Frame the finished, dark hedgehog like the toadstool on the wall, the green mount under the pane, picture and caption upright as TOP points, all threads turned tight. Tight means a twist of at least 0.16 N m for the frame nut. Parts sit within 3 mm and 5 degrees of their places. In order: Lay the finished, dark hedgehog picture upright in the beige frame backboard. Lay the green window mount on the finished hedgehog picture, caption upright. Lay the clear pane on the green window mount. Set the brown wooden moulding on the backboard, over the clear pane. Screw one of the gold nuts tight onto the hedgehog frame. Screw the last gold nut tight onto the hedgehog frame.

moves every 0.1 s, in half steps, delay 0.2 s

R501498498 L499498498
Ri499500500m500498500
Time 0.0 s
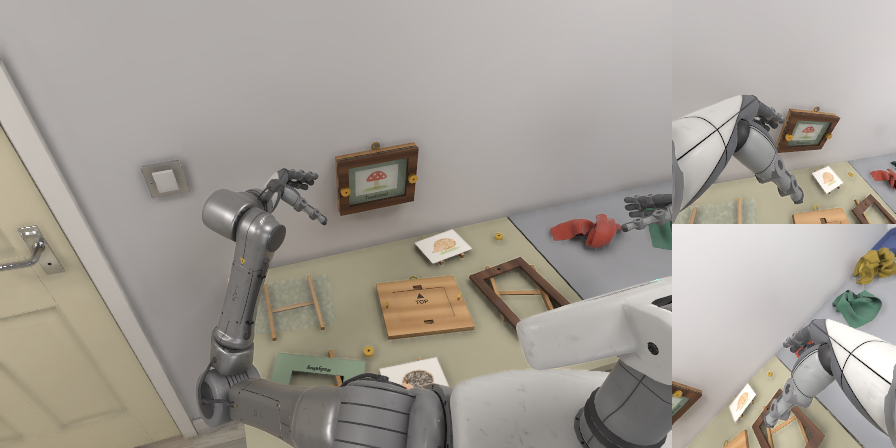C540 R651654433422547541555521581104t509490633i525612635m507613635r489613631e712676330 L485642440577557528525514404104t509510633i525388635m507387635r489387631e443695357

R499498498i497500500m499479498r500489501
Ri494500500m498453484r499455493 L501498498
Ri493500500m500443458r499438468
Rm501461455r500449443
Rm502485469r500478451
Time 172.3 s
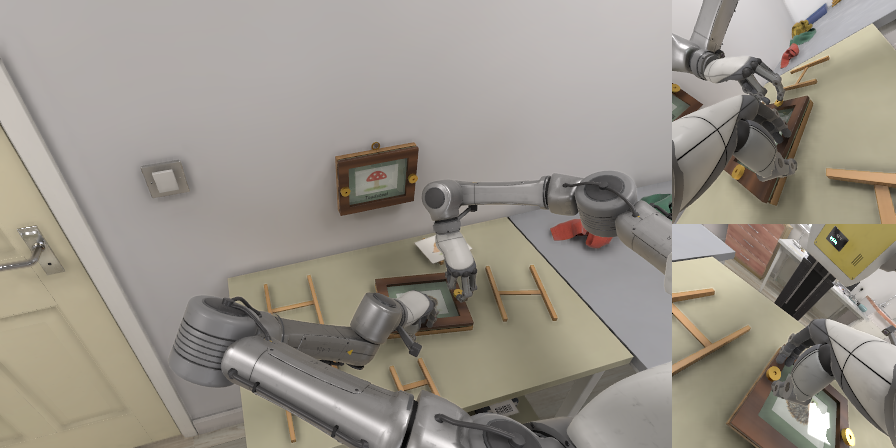C540 R568709434501600498525498403034t515526633i526574634m508578635r489546565e629639422 L541716407513598516433520428036t514475634i526422636m507423635r489457571e455628340

R502496501r500498504
hold
Li499503500
R502498499t500498500i500502500m500502500 L499520498t500502500i499500500m501494504
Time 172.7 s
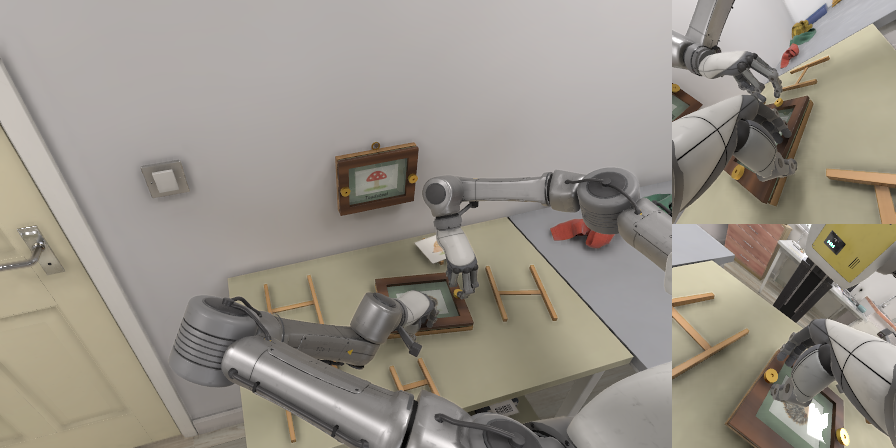C540 R568707434501600498525497403039t514523634i526578635m507578635r489543571e630637422 L541716407513598515433520428035t514475634i526423635m507424635r489457571e455628340

R502488499t499495500i500506500m500506500 L499510498t499505500i499496500m501490503
R504472499t499491500i500509500m500509500 L499494498t499508500i499491500m501485503
R509450496t498490500i500510500m500510500 L495464495t498510500i500488500m500480502
R522434490t498489500i500510500m500510500 L485434490t498511500i501489500m500483499
R548434477t499491500i500509500m500509500e550448508 L463428477t498511500i501490500m499493498
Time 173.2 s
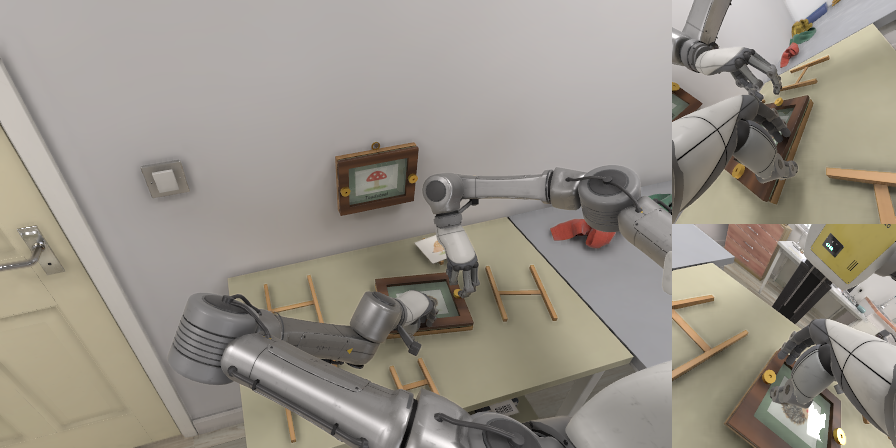C540 R568704434501600498525497403050t513518634i526584635m507584635r489543571e630635422 L541715407513598514434519428045t514480634i525419635m507416637r489457571e455626340

R568446468 L441438466i500493500m499500498
R578454467 L430448462i500496500
R579460469 L429454465
R568468474 L439462471
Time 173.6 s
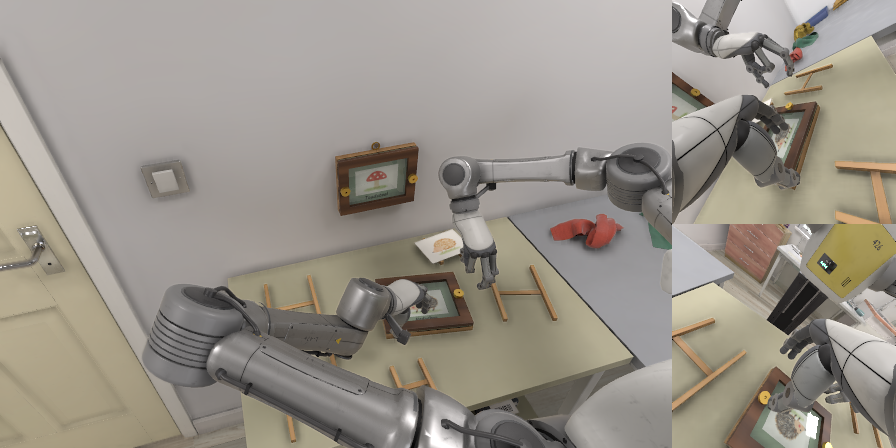C540 R577691430500600498525498403073t511507634i526595635m507596635r489543571e643624424 L533701403512598513433518428072t511493634i526405635m507402636r489457572e453611329

R556474477 L452468475
R539482484 L466478482
R524490490 L479486489
R511496495
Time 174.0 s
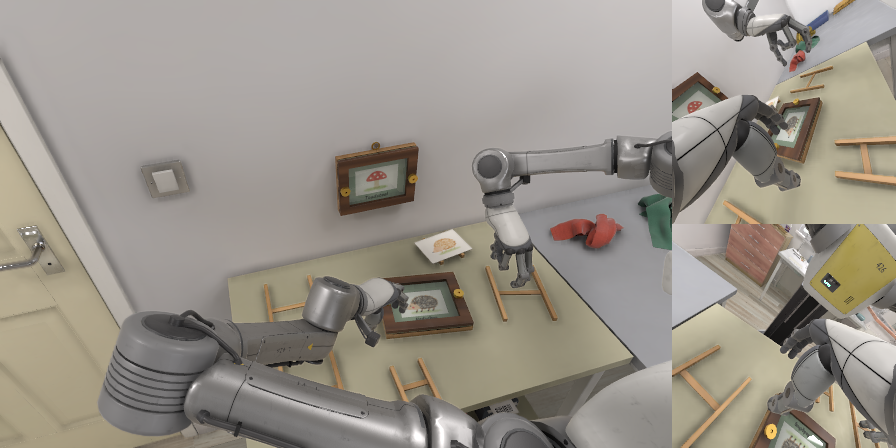C540 R592683424500600498525498403074t511506634i526596635m507596635r489543571e659617423 L519693396513598513434518428074t511494634i526404635m506404635r489457572e452602312

hold
hold
hold
hold
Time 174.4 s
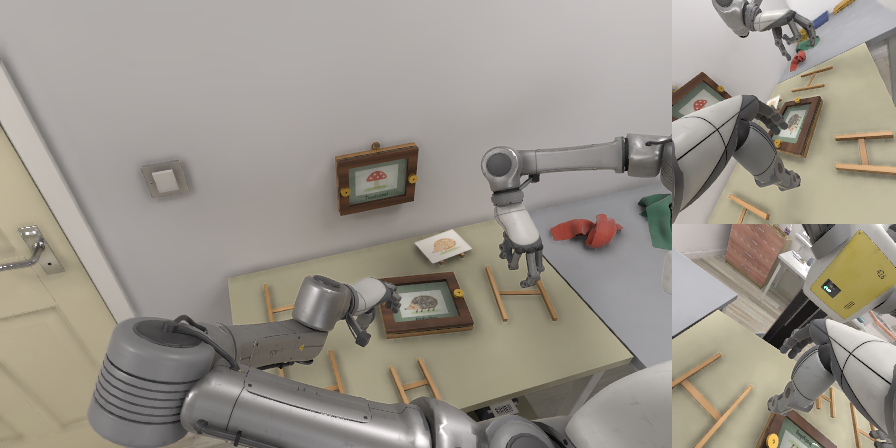C540 R595682423500600498525498403074t511506634i526596635m507596635r489543571e662616423 L516691395512598513433518428074t511494634i526404635m506404635r489457572e452600309

hold
R503500497 L503496497
R505500497
L503496497
hold
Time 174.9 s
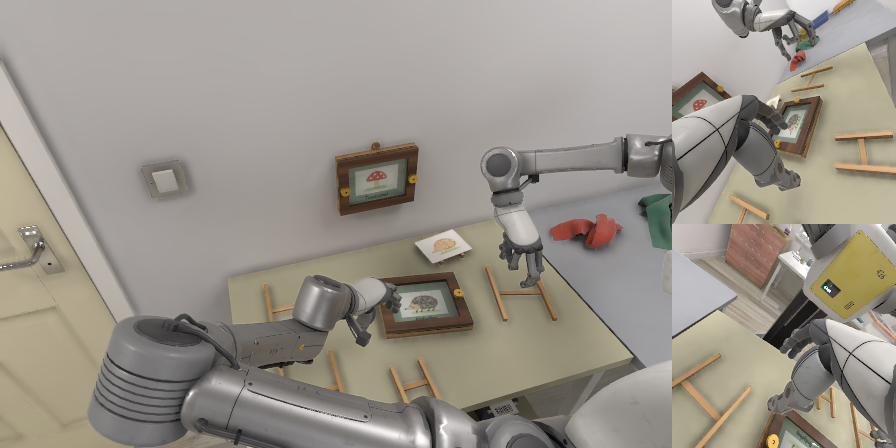C540 R595682423501600497525497403074t511506634i526596635m507596635r489543571e662616423 L516691395512598513433518428074t511494634i526404635m506404635r489457572e452600309

hold
hold
hold
hold
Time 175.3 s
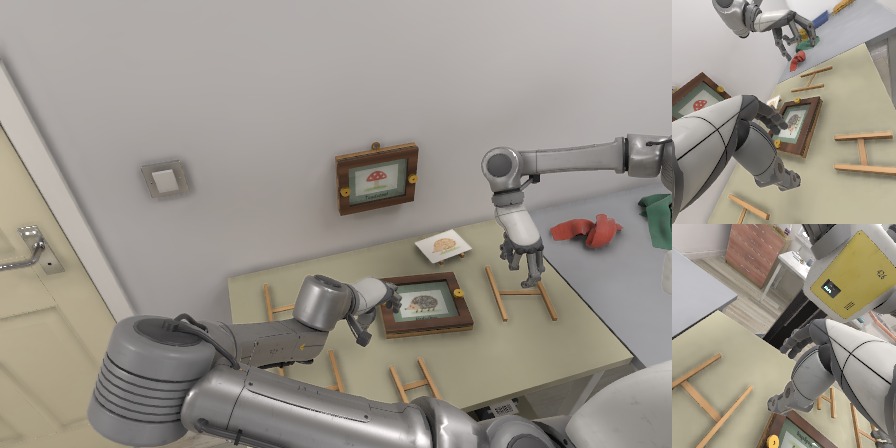C540 R595682423501600497525497403074t511506634i526596635m507596635r489543571e663616423 L516691395512598513433518428074t511494634i526404635m506404635r489457572e452600309

hold
hold
hold
hold
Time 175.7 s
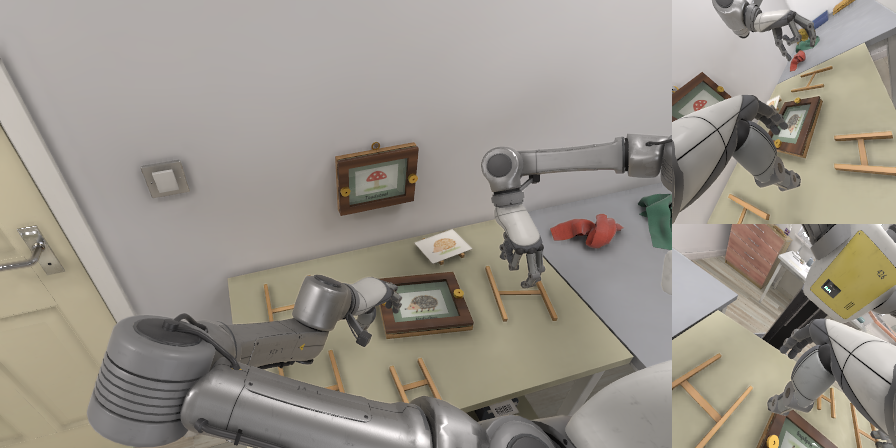C540 R595682423501600497525497403074t511506634i526596635m507596635r489543571e663616423 L516691395512598513433518427074t511494634i526404635m506404635r489457572e452600309

done
